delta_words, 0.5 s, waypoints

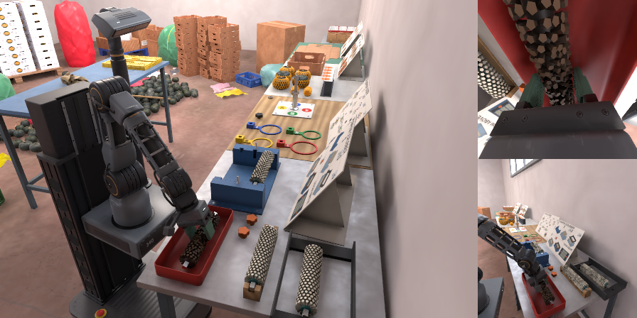R -120 720 777, 34 93 -11, -89 36 28, 51. Base. Camera 757, 0 51 86, 100 1 0

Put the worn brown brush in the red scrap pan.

R right 0 open 15 B500500500
